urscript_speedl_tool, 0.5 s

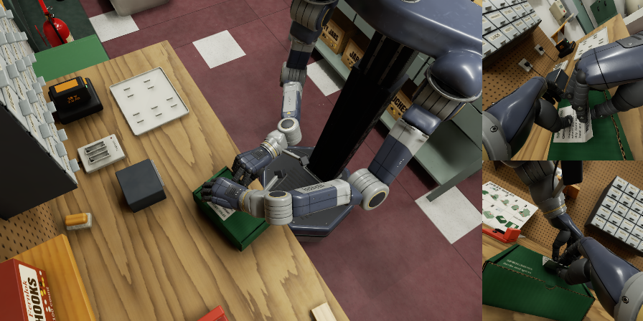R 38 924 397, -47 68 -57, -58 -72 -38, 0, tips 14 39 124, 23 50 125, 6 53 124, -10 43 56, -22 42 51. L -18 923 378, -27 95 15, 83 31 -46, 39, tips 15 -20 124, 21 -74 126, 4 -75 126, -12 -75 122, -27 -77 109. Base. Camera 1899, 4 88 47, 100 -5 0

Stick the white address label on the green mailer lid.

speedl(in_tool([0.000, 0.000, 0.000, 0.00, 0.00, 0.00]), a=5) # right
rq_move(255) # right
set_thumb([0.000, 0.000, 0.000]) # right
set_index([0.000, 0.000, 0.000]) # right
set_middle([0.000, 0.000, 0.000]) # right
set_ring([0.000, 0.000, 0.000]) # right
set_little([0.000, 0.000, 0.000]) # right
speedl(in_tool([0.000, 0.003, 0.005, 0.00, 0.00, 0.00]), a=5) # left
rq_move(145) # left
set_thumb([-0.002, 0.002, 0.001]) # left
set_index([0.000, 0.000, 0.000]) # left
set_middle([0.000, 0.000, 0.000]) # left
set_ring([0.000, 0.000, 0.000]) # left
set_little([0.000, 0.000, 0.000]) # left
set_base([0.000, 0.000, 0.000])
